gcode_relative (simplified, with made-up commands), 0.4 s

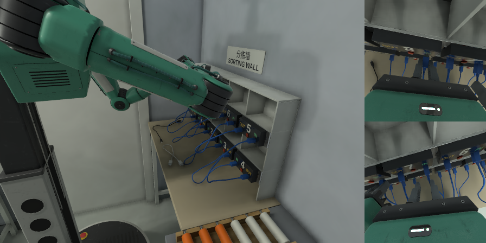R 601 47 294, 52 -9 -85, -16 -99 0, 26. L 645 182 265, 54 -3 -84, -7 -100 0, 15. Base. Camera 190 -742 605, 32 85 -42, 94 -35 1

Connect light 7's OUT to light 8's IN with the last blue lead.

T1 G91 G1 X-0.2 Y0.2 Z0.1
T2 G91 G1 X8.9 Y-0.5 Z-0.2 A0.0 B0.0 C0.0 S0.2
